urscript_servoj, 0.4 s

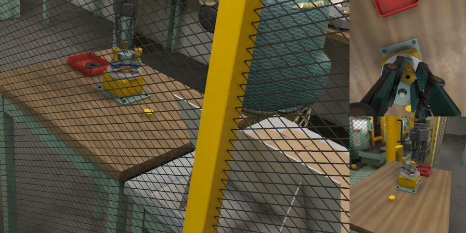R joints 163 9 11 110 -14 -56 145, 656 -183 175, 1 0 -100, -78 62 0, 20. Torso joints 433. Camera 1785 897 726, -71 -53 -46, -64 76 12
servoj([2.8533, 0.1517, 0.1996, 1.9184, -0.2434, -0.9730, 2.5318])
rq_move(210)
set_torso([0.433])

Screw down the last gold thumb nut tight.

servoj([2.8449, 0.1922, 0.2333, 1.9183, -0.2973, -0.9854, 2.4176])
rq_move(186)
